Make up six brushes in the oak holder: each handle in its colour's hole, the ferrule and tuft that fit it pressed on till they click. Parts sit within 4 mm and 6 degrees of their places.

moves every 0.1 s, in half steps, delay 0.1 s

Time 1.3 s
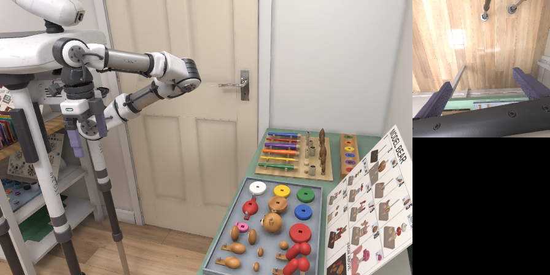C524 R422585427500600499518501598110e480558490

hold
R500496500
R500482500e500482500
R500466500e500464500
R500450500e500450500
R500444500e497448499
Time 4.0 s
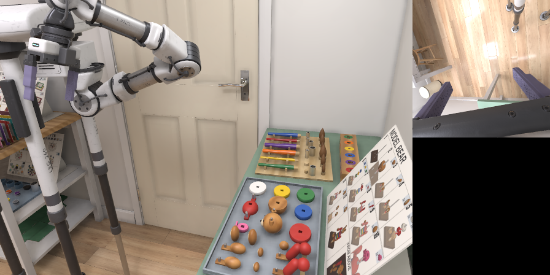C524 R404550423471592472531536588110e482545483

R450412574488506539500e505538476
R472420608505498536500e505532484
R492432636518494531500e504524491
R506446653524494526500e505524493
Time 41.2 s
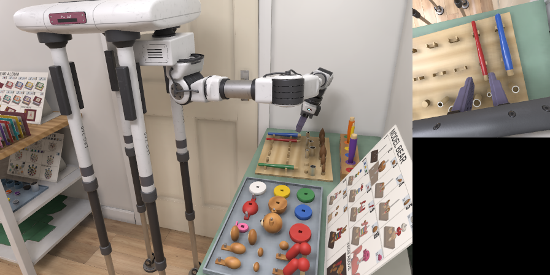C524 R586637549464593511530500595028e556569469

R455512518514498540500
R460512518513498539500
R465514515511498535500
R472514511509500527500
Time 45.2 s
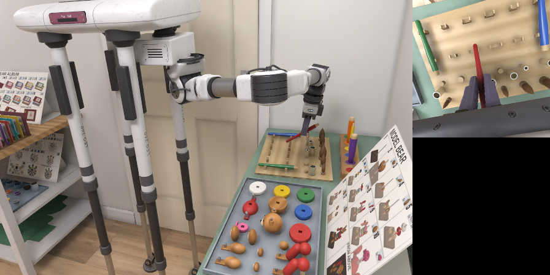C524 R587630521488599503531501595012e540561451

R529478421487502461500
R529478421487502461500
R528478420486502462500
R528478420486502462500
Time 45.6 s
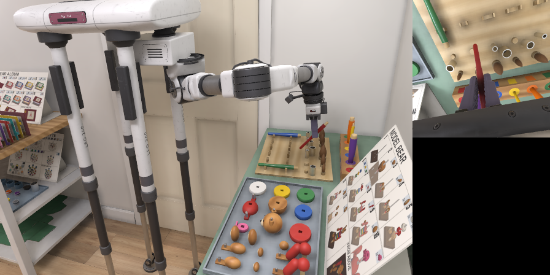C524 R593626505514599495532501595012e527554443

R529476421487500461500
R529476421487500461500
R529478426488502463500
R532482434488502463500
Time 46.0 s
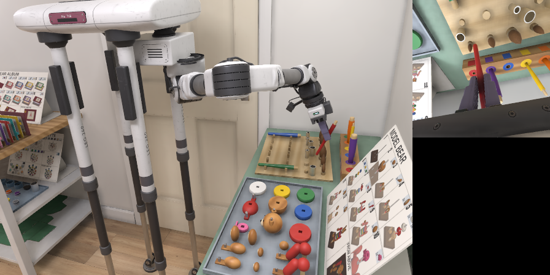C524 R598621490539591486532501595012e514551437

R539490448487502461500
R543498462488502463500
R540504477489500469500
R532504487491500475500
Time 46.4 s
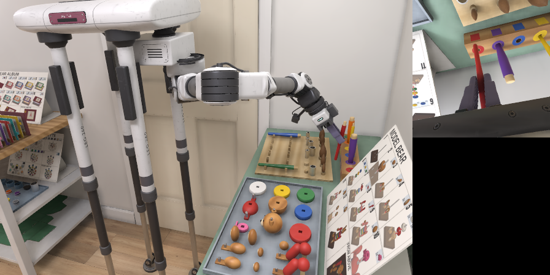C524 R606619480560577479534500594012e506553433

R518502495
R505502497499500494500
hold
hold
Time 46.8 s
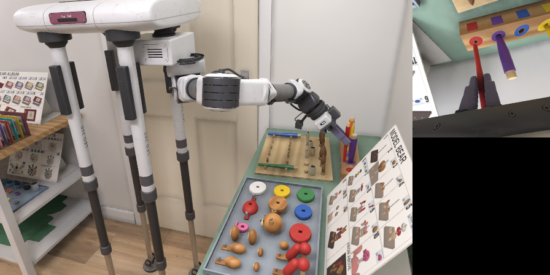C524 R609620479567571477533500594012e507557433

hold
R514508497
R526516492
R531524489
R529526490
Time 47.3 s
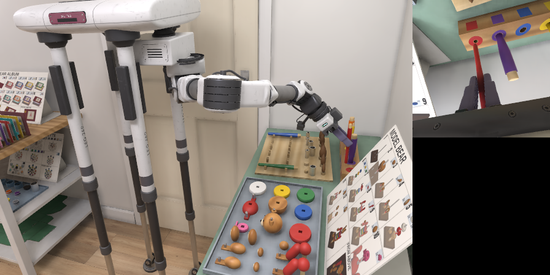C524 R612622478567571477533500594012e508558433

R519528494
R508528498
R502532499
R500536500
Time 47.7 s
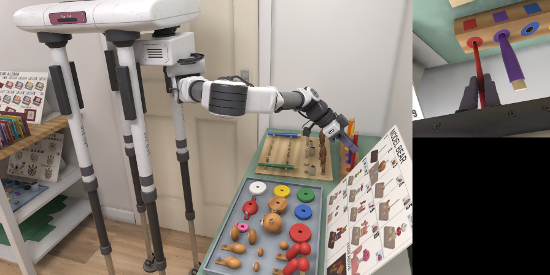C524 R616627477567571477533500594012e511562433

R500538500
R500536500
R500528500
R500518500
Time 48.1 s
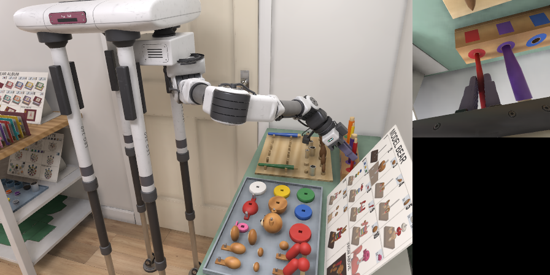C524 R616634477567571477533500594012e512566433

R500508500
hold
hold
R500502500
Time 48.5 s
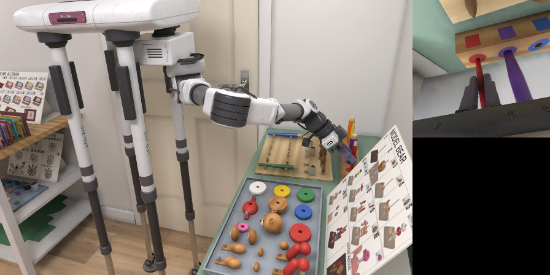C524 R616636477567570476533500594012e512568433

R500500500501502502514
R500500500501502502513
hold
hold
R498496501
